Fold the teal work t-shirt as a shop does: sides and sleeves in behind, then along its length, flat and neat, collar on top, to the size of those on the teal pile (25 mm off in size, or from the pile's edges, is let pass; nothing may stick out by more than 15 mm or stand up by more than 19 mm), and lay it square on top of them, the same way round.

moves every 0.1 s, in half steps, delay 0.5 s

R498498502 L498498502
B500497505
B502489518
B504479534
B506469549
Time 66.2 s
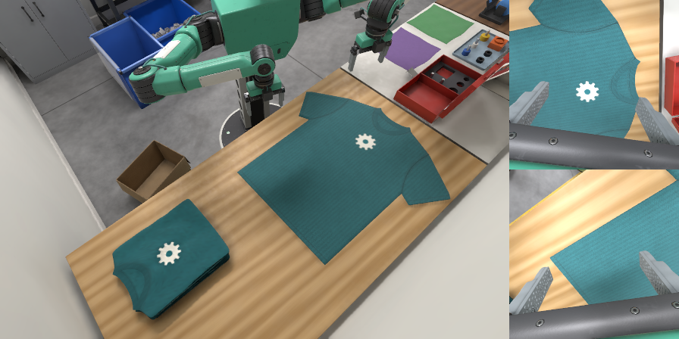C559 R491707440500600500595500530110e399665435 L585695475500600500595500532110e637654551

B507463560
B508459567
B509459568
B508462563
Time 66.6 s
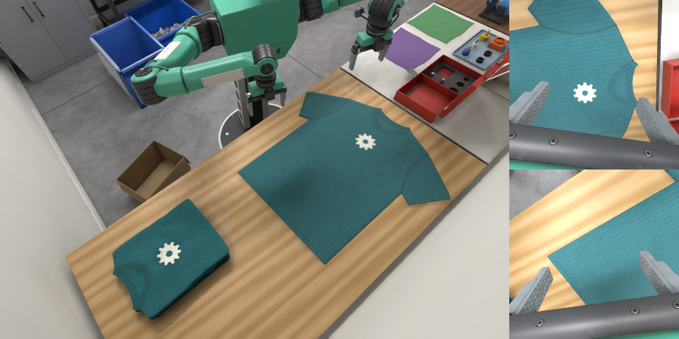C559 R493707439500600500594500534110e400665432 L586696478499600500594501535110e636654553

B507468553
B505475541
B503485525
hold
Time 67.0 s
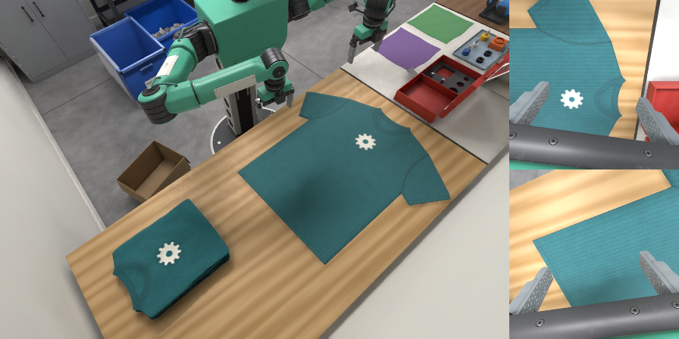C559 R501707435500600500586500550110e410665413 L585695490499600500586500552110e622654572

hold
hold
hold
hold
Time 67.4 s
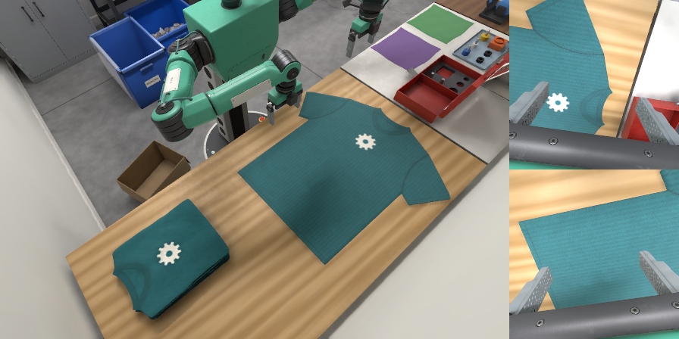C559 R508708432500600500578500562110e424665396 L584695499500600500577500563110e607654588

R490498491500504500500 L500498496500504500460
R485498483498508500500 L506500492500508500500
R480496473498514500500 L511504485500512500500
R474494464498520500500 L515506481500516500500
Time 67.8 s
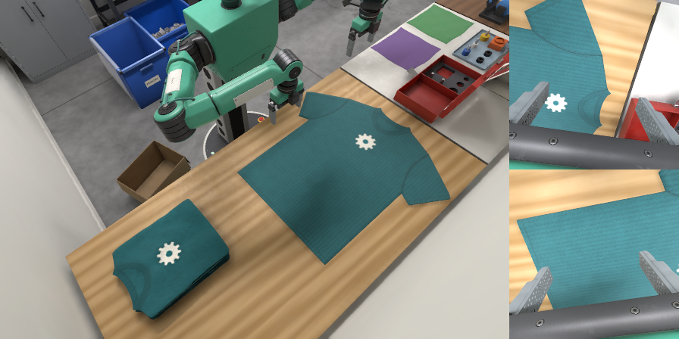C559 R509707433500600500578500563110e425665395 L584696500499600500577501564110e605654589

R467494454496524500500 L519506475500522498500
R463494450496526500500 L524506473500524498500
R461494448496528502500 L524506471500524500500
R461494448496528502500 L526506471498524500500
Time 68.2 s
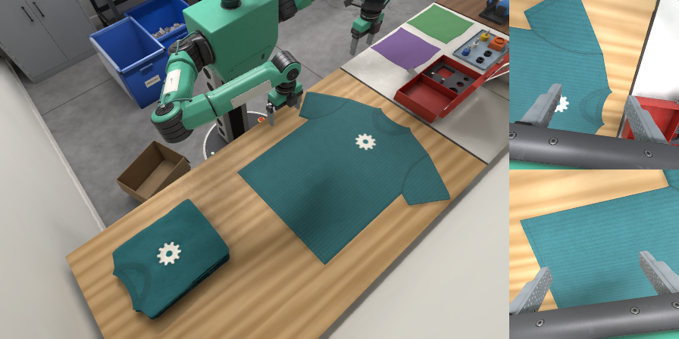C559 R507707430500600499580501560110e423665395 L585696499499600500579501561071e606654589

R463494448496528500500e458498504 L526508473498526500500
R463494448496528500500 L524508473500526500500
R463494448496528502500 L524506473500524498500e502496470
R461496448496528502500 L526506471500524498500e502498472
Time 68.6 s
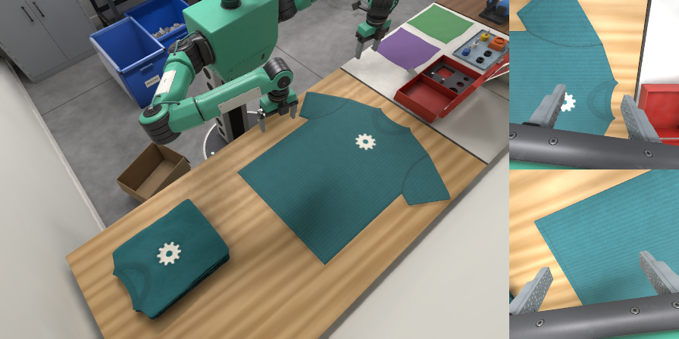C559 R500706420499600497590502544110e415666394 L590698493500600500588500547070e607655584

R461494448496528500500 L526506471500524500500e502502470
R463494448496528500500 L524508473500524500500e502504470
R463494448496526502500 L524506473498524500500
R463494448494528502500 L526508473498524500500
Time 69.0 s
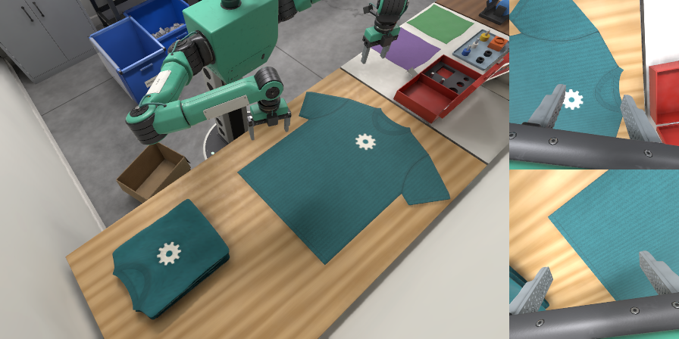C559 R493705408498600495597503524110e405666395 L596700487499600500596501529070e608656579

R463494450494528500500 L526508473500524498500
R463494448496528500500 L526506471500526498500
R461494448496528502500 L526506471500526500500
R461494450496528502500 L526508473498524500500
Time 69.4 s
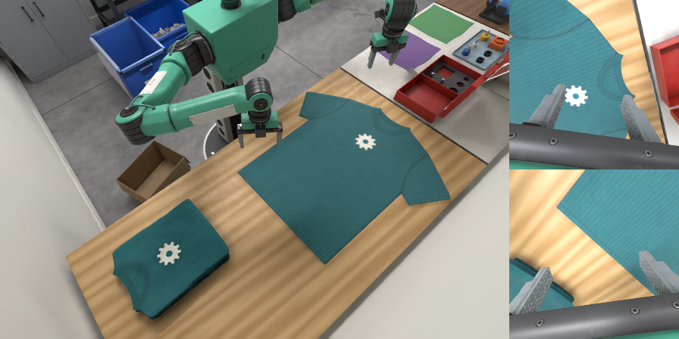C559 R485704396496600493600504502110e396667396 L602701481499600500599500512070e608656574

R463492450496528500500e484498505 L526508473498524500500
R463492450496526500500e486496505 L526508473500524498500
R463492448494526502500 L526506473500524498500
R461494448494528502500 L526508473500524500500
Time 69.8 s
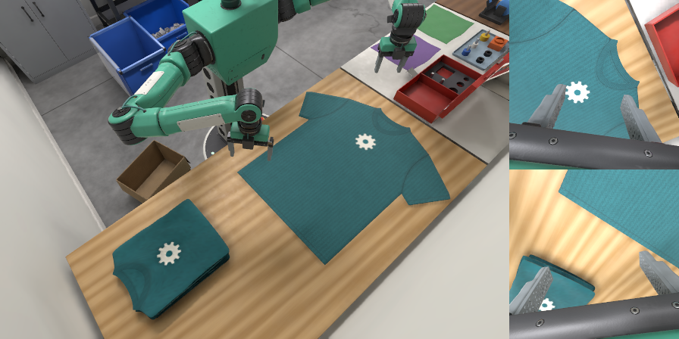C559 R477704385494599491598505481110e390669397 L608703474500600500600500493070e608658568

R463494450496528500500 L526508473498524500500e496502466
R465494450496528500500 L526506473498524500500
R467494456496526502500 L523504477498522498500
R470494462496522502500 L519506479500520498500
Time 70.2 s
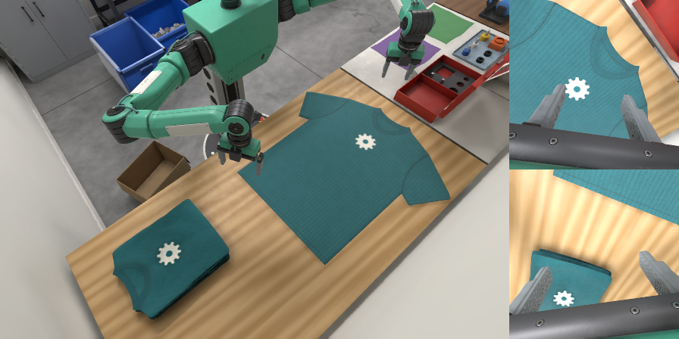C559 R469702373491599490592504462110e385669398 L614705468500600500597500474070e608659561

R478494471496516500500 L515504485500514500500
R485496481498510500500 L511502491500510500500
R492496492
hold
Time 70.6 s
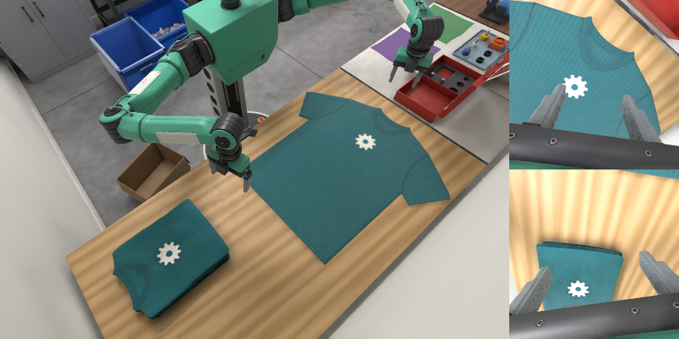C559 R461702362489599490582503443110e382670399 L620707462500600500590500457070e608660555

R500498504498500500500
R500498504
hold
hold
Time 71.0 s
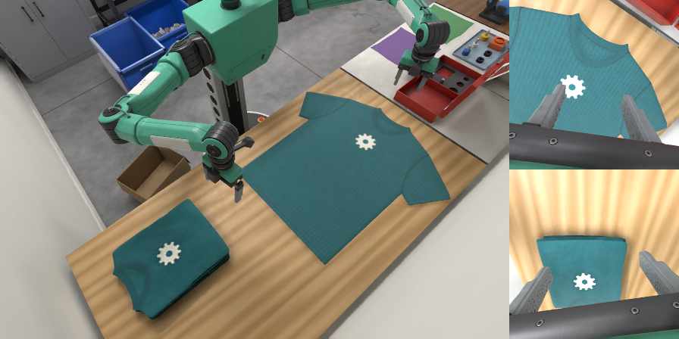C559 R456701356487599490575503434110e381670400 L623708459500600500586500448070e607661551

hold
R500496504 L500498504
R502496504 L500496506
R502496504
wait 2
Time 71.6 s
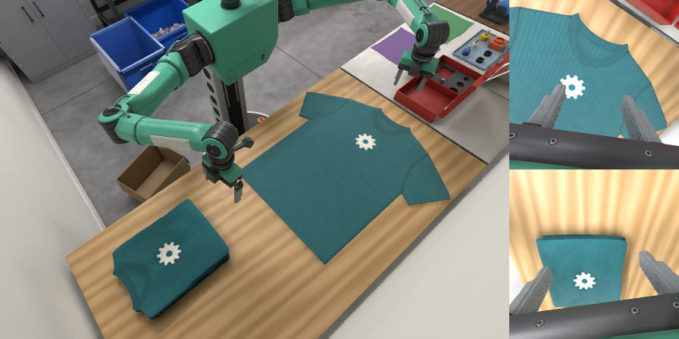C559 R456701356487599489575503434110e381670400 L623708459500600500586500449070e607661550

R512502499500502500460 L504500498500502500484
R528508496500502500460 L508504494
R547516491502502498460 L515510489500504500500
R559520487502502496480e557494483 L519514487498508500500
R571526484502504496500e565496484 L523518483498510500500
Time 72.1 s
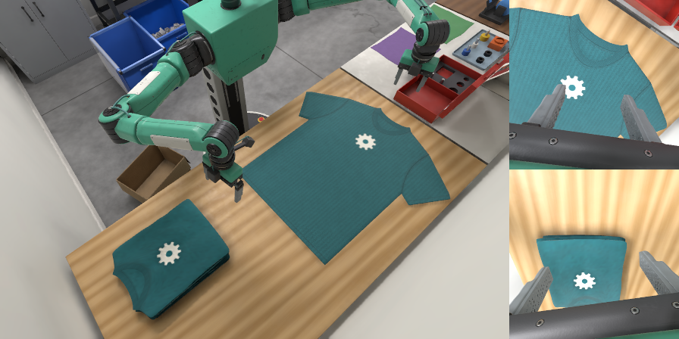C559 R457701356487599489575503434110e382670400 L623708459500600500586500449070e607661551

R577532482502506496500e577500482 L525522481500508500500
R579540481502504496500 L525528479500508500500
R575542480500504496500 L525532479500510500500
R571544484500504496500 L523536481500510500500
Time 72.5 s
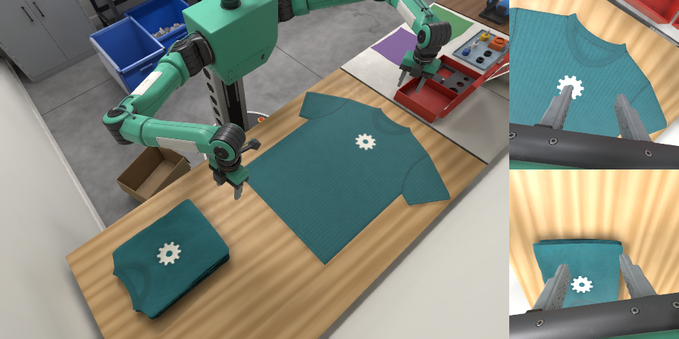C559 R462703355487599490575503433055e387670398 L625709458500600500585500447054e607662549

R569544484502504494500 L521538483498510500500
R565548484502504494500 L521540483498510500500e492518469
R561550486500506496500 L521542481500510498500
R557552485500506496500 L519546481500510498500
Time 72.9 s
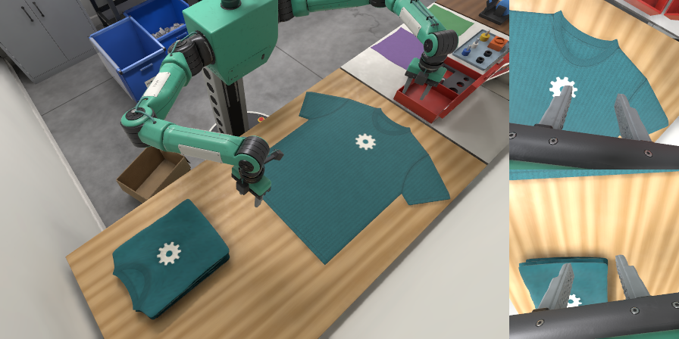C559 R479710350490599493572502431054e401669395 L630714453500600500581500441054e606665543

R555554485502504494500 L517550483500510500500
R551556485502504494500 L519550485498508500500
R549556487500504496500 L517550483498508500500
R545556487500504496500 L517552483500508500500
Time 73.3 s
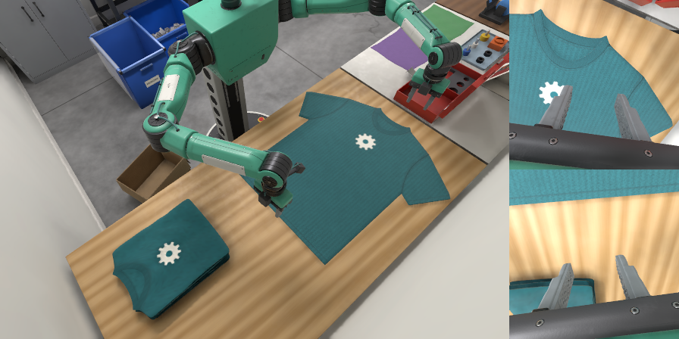C559 R494721346492600495570502429054e416674393 L635723449499600500576500435054e606669538

R541560486502504496500 L517556483500510500500
R539566486502504496500 L515564485500508498500
R535568488500504496500 L513568487498506498500
R529564492500504496500 L511566489498506500500e477542455
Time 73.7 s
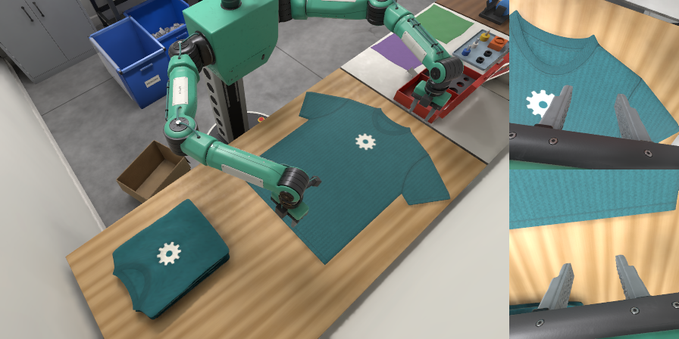C559 R506733343495600497567501426054e429680393 L640734445500600500571500430054e604675531

R522558493 L509560490500506500500
R516544495500502498500 L504546492
R508530498 L502532496500502500500
R502514502 L502514500
